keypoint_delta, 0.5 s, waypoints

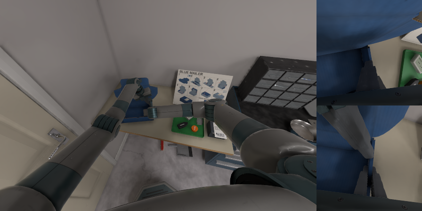R -48 758 582, -7 76 65, 99 0 11, 9. L -62 711 612, 37 92 13, 92 -39 8, 0. Base. Head -12 50. Camera 795, 0 77 64, 100 0 0

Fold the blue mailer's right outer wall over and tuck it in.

R498510500504501498495501497 L503523499497502500497501499 B500500500
